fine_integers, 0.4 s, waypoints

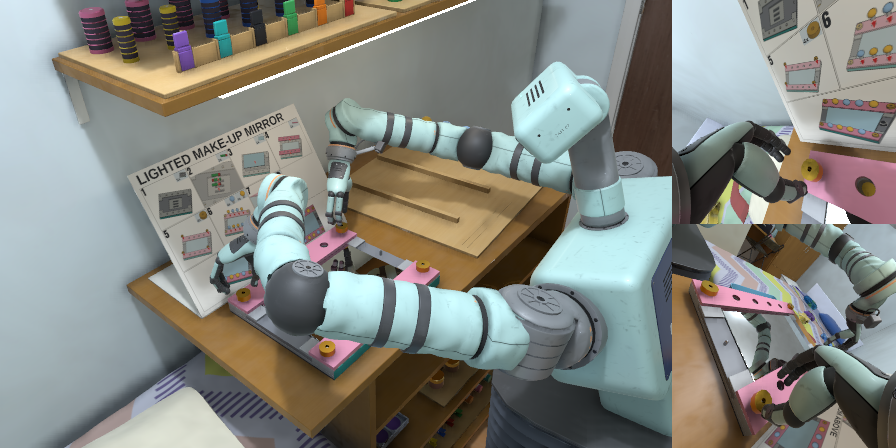R 632 0 84, 0 1 -100, -32 95 1, 36, tips 12 15 104, 18 64 105, 3 64 105. L 647 288 84, 0 0 -100, -66 -75 0, 37, tips 12 -14 105, 17 -64 106, 3 -64 105. Base. Camera -12 802 754, 53 -64 -56, -79 -61 -5
63219,-25,8398,5147,-30974,-114,3641,1227,1516,10445,1801,6435,10533,334,6398,10498,64748,28826,8427,29365,-11124,25,3726,1249,-1423,10489,1747,-6404,10560,307,-6414,10514,0,0,0

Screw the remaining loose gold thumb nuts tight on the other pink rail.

63585,-500,7998,8538,-30202,-29,3649,1240,1493,10446,1798,6440,10531,338,6366,10493,65199,27912,8027,31137,-3934,16,3717,1233,-1428,10492,1746,-6417,10560,390,-6401,10595,61,7,-1
